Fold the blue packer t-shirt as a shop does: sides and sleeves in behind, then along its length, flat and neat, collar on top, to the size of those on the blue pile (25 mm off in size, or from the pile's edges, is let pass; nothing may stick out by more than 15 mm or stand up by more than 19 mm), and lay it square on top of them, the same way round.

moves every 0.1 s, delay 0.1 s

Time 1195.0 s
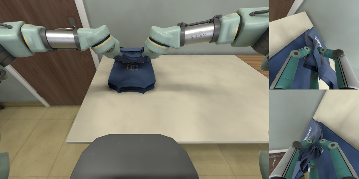C545 R524565386502555583498584445006t500493648i503510644m486505647e587517311 L475565387502555584502416555007t500517645i508499644m492496645e410526310 E500545

R499511485499500500500 L499512485
R499511485 L500511485
R500511485499500500500 L499511485499500500500
R500512485 L500511485
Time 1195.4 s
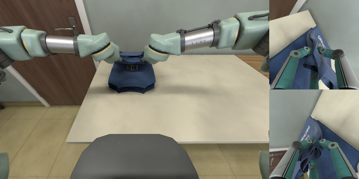C545 R524570380502556583498583444006t500493648i503510644m486505647e587518311 L475571381502556583501417556007t500517645i508499644m492496645e408528310 E500545

R500511485499500500500 L499511485
R500511485 L500511485499500500500
R499511485499500500500e498501501 L499511485
R500510486 L500510486
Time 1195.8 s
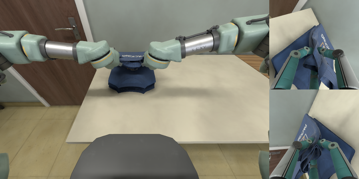C545 R524575375502556583498583444006t500493648i503510644m486505647e587519311 L475575377502556583501417556007t500517645i508499644m492496645e407529309 E500545

R500508488499500500500 L499509488
R500506490 L500506491
R500504493 L500504493499500500500
hold
